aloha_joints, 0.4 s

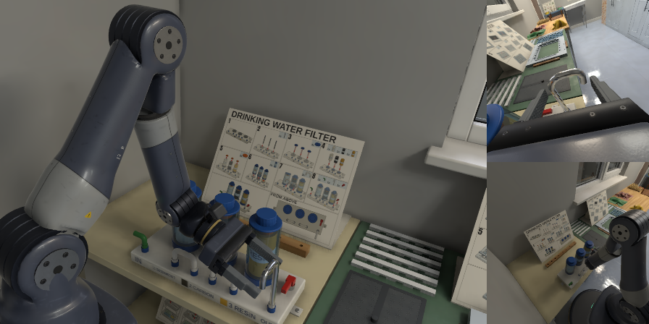R joints 11 42 124 -95 66 165, 334 -258 143, 1 -93 -37, -100 -1 1, 86. Torso joints 465. Base. Camera -217 -490 686, 79 42 -45, 50 -87 6
[0.187, 0.739, 2.157, -1.665, 1.151, 2.872, 0.78, 0.465, 0.000, 0.000, 0.000]

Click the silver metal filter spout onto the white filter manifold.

[0.188, 0.667, 2.166, -1.639, 1.144, 2.807, 0.78, 0.465, 0.000, 0.000, 0.000]
